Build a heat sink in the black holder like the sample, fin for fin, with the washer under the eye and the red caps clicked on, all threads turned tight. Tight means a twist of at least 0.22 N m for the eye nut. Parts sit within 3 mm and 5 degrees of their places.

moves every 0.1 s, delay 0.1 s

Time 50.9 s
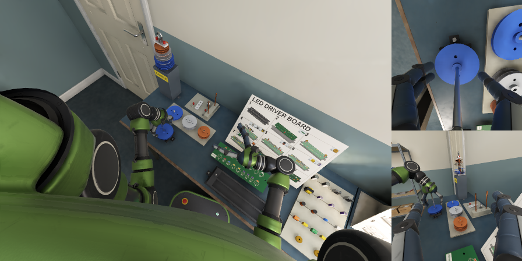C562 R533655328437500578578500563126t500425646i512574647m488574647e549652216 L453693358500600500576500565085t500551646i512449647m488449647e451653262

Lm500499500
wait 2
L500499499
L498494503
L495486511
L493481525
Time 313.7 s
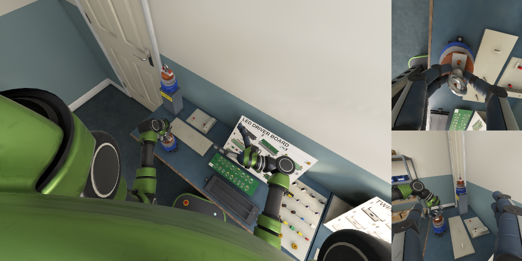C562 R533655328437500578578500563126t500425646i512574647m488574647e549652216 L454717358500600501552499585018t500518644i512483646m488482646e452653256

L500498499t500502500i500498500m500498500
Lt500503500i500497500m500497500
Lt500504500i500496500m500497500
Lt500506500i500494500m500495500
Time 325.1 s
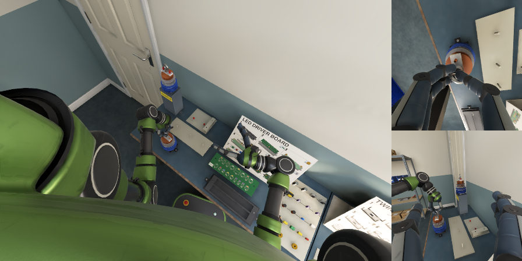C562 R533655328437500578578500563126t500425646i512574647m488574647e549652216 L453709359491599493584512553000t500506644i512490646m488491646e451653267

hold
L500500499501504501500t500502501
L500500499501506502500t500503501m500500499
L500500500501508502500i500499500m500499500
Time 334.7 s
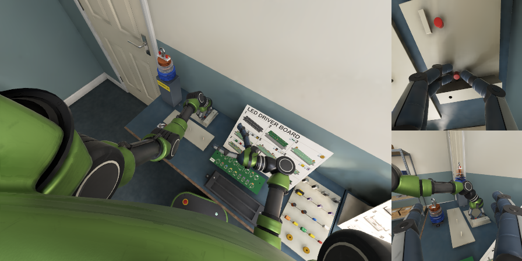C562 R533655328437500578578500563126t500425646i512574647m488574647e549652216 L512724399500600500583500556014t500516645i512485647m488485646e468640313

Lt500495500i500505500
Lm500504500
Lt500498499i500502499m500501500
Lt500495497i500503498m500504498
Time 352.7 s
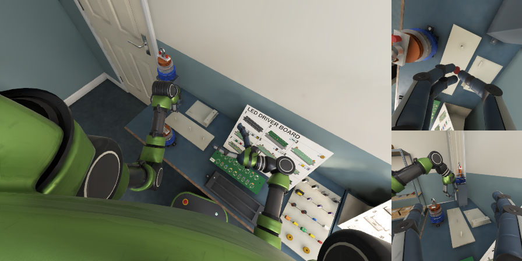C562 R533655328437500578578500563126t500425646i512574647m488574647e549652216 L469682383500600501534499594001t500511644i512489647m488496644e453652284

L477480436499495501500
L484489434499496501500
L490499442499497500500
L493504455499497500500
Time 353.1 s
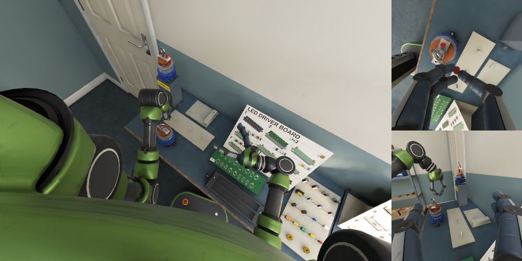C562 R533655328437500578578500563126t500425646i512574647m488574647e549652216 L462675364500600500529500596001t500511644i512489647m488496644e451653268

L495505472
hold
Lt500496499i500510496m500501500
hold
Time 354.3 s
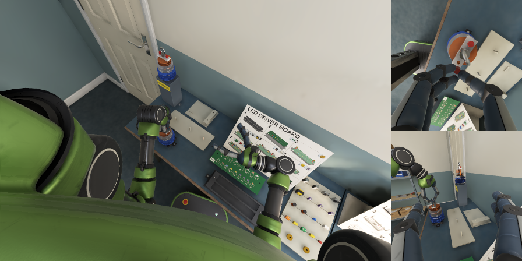C562 R533655328437500578578500563126t500425646i512574647m488574647e549652216 L460683353500600499527501596001t500511645i512490647m488497644e450652254

L498511500
L499509499
L499506499
hold
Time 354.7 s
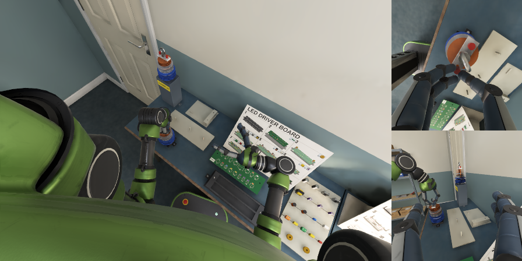C562 R533655328437500578578500563126t500425646i512574647m488574647e549652216 L460687353500600499527501596001t500511645i512490647m488497644e450652253

hold
hold
hold
Lt500497499i500504498
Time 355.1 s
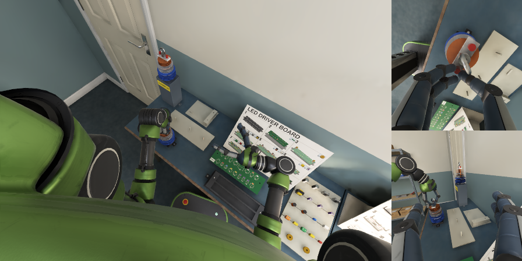C562 R533655328437500578578500563126t500425646i512574647m488574647e549652216 L460688353500600499527501596001t500512645i512490646m488497644e450652253

Lt500499500i500501500
Lt500502500i500498500m500498500
Lt500503500i500497500m500497500
Lt500504499i500496499m500495500
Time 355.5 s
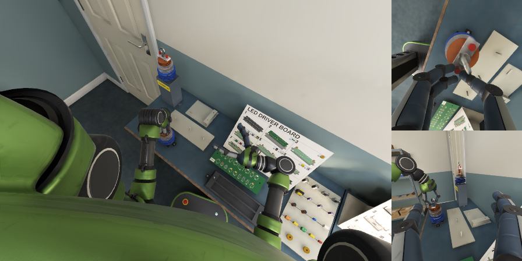C562 R533655328437500578578500563126t500425646i512574647m488574647e549652216 L460688353500600499527501596004t500513645i512489647m488496644e450652253

Lt500507500i500493500m500489501
Lt500505500m500489502
Lm500491502
Lm500495501
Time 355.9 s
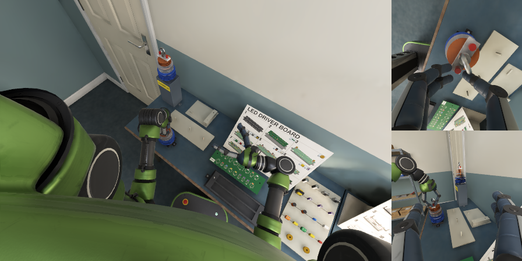C562 R533655328437500578578500563126t500425646i512574647m488574647e549652216 L460688353500600499527501596019t500520645i512482647m488485645e450652253

Lm500497501
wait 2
L503493500m500499500
L506487502
L509487508
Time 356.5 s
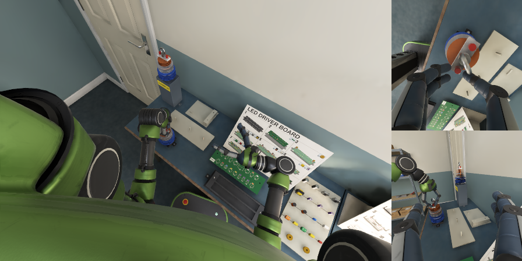C562 R533655328437500578578500563126t500425646i512574647m488574647e549652216 L460688353500600499527501596021t500520645i512481647m488482647e450652253

L510492512
L507499511
L504503506
L501506500
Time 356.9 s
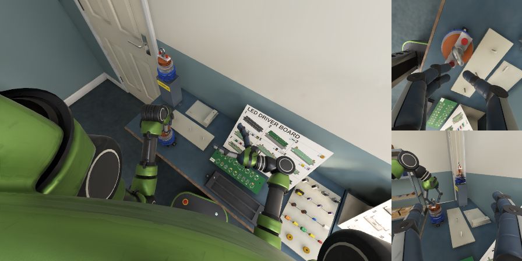C562 R533655328437500578578500563126t500425646i512574647m488574647e549652216 L462685356500600499527501596022t500520645i512481647m488481647e450653257

L500507497
L499507497
Li500499501
hold
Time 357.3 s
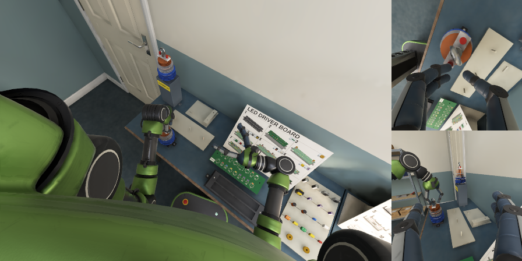C562 R533655328437500578578500563126t500425646i512574647m488574647e549652217 L463686357499600500527501596021t500520645i512483645m488481647e450653258

L500505499i500497502
hold
Li500496503
L500503499t500505500i500490503m500495500
L501495498t500514501i500480503m500487500
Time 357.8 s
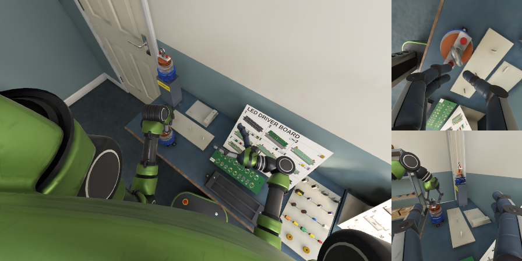C562 R533655328437500578578500563126t500425646i512574647m488574647e549652217 L463686357499600500527501596021t500520645i512483645m488481647e450653258

L501484496t500518501i500471502m500482500
L495468493t500514500i500469501
L485456492i500491499
L468458492i500503499
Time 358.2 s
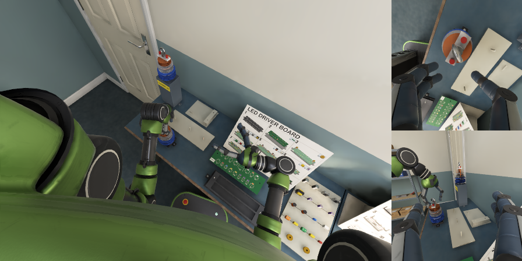C562 R533655328437500578578500563126t500425646i512574647m488574647e549652216 L462681355500600499527501596061t500537646i512455647m488464647e450653257

L453467492i500507500
L441479493i500505500
L434488493
L432494494
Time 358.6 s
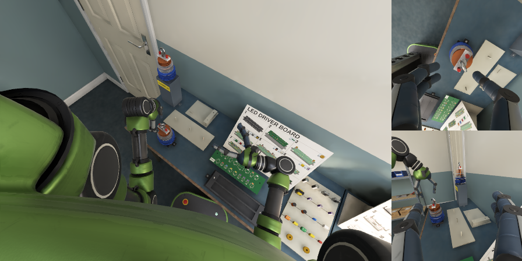C562 R533655328437500578578500563126t500425646i512574647m488574647e549652216 L449671354500600500527500596060t500539645i512461647m488462647e451653259

L434496494
L444496495
L456496495
L473496496
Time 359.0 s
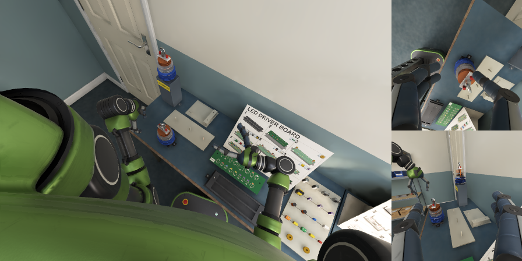C562 R533655328437500578578500563126t500425646i512574647m488574647e549652216 L430670352501600500527500596060t500539645i512462647m488462647e452653263

L485497498
hold
hold
hold
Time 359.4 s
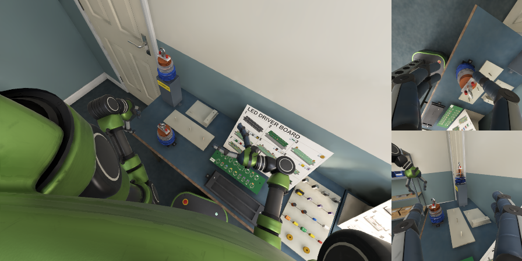C562 R533655328437500578578500563126t500425646i512574647m488574647e549652216 L424669351500600500527500596060t500539645i512462647m488462647e452653265

hold
hold
hold
hold
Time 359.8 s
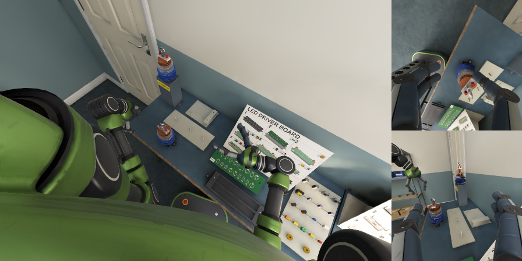C562 R533655328437500578578500563126t500425646i512574647m488574647e549652216 L424669352500600499527501596060t500539645i512462647m488462647e451653266

hold
hold
hold
hold
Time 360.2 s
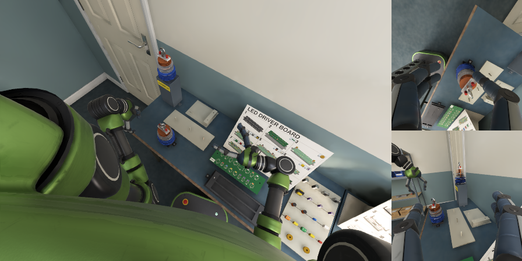C562 R533655328437500578578500563126t500425646i512574647m488574647e549652216 L424669352500600499527501596060t500539645i512462647m488462647e451653266

done
